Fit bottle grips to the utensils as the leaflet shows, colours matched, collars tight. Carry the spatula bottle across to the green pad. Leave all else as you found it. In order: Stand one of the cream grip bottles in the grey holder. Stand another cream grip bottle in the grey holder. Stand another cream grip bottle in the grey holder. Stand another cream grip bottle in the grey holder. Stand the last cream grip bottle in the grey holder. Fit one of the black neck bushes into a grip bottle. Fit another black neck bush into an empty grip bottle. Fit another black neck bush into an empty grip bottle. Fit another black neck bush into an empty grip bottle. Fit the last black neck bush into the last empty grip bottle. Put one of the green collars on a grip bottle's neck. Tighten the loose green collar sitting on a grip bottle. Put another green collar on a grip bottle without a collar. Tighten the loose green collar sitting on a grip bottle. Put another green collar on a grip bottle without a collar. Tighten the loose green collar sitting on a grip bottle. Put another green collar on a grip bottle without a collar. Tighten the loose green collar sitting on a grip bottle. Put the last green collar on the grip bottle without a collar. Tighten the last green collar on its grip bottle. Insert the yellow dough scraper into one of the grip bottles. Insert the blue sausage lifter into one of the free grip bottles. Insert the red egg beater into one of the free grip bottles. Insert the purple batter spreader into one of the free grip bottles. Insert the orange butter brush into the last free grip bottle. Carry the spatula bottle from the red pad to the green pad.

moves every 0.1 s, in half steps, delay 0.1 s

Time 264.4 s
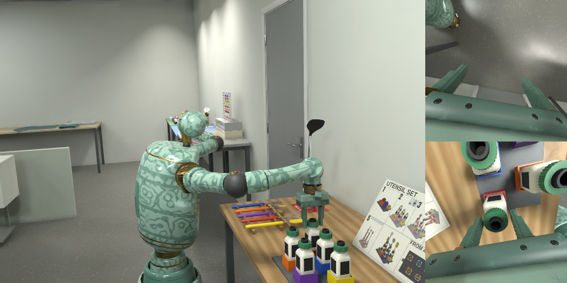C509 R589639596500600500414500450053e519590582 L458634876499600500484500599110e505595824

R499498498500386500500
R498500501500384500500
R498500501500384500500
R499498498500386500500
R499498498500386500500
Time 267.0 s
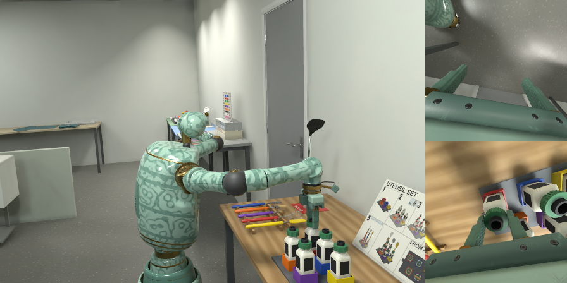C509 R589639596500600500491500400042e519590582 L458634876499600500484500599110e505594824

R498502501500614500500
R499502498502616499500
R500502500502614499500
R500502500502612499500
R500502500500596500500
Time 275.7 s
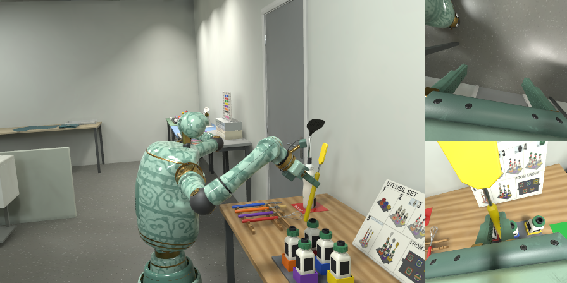C509 R590591569581557514517500402015e487602569 L458634876499600500484500599110e505595824

R513502433504500475500
R509518458504502482500
R505524476503502485500
R501518490
hold
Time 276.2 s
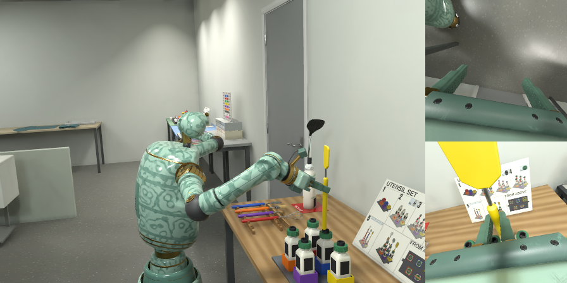C509 R592595559589542515517501401015e483607568 L458634876499600500484500599110e505595824

hold
hold
hold
R512500480
R524502457
R533504440
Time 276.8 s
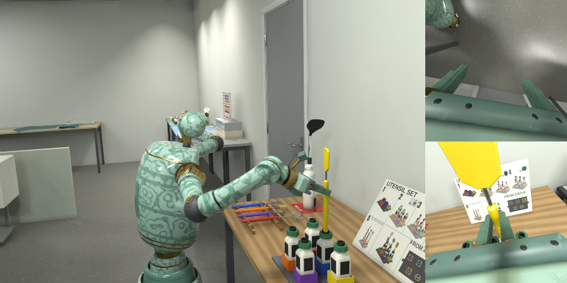C509 R595595555589542516517501402015e486605568 L458634876499600500484500599110e505595824

R535506439497502499500
R525512454
R513520474
R505520488
R500514496500500500500
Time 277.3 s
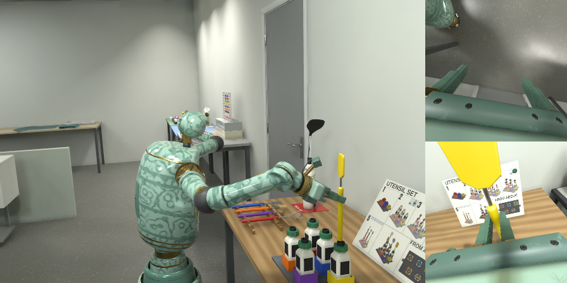C509 R601598545589542515517500401015e492600570 L458634876499600500484500599110e505595824

R497508499
R498502501
hold
hold
R500520500
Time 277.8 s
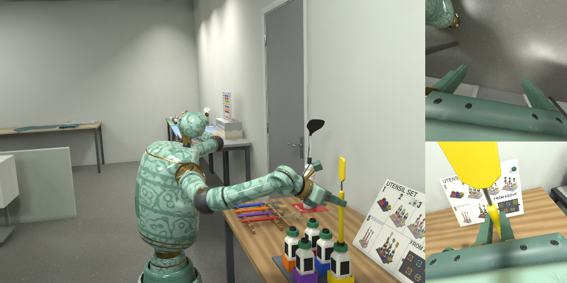C509 R601600545589542515517500401015e492600569 L458634876499600500484500599110e505595824

R500542500
R499562498
R498568501
R498572501
R498572501e491518500
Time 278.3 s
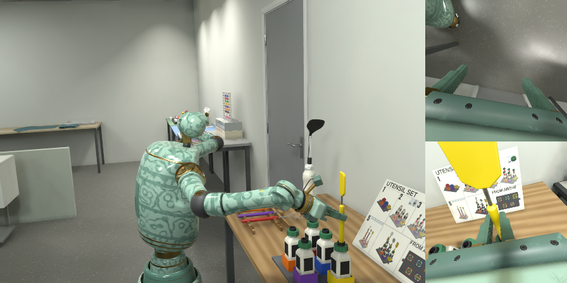C509 R601615545589542515517500401015e488604569 L458634876499600500484500599110e505595824

R499566498e494518501
R499554498
R498540501
R498526501
R498512501
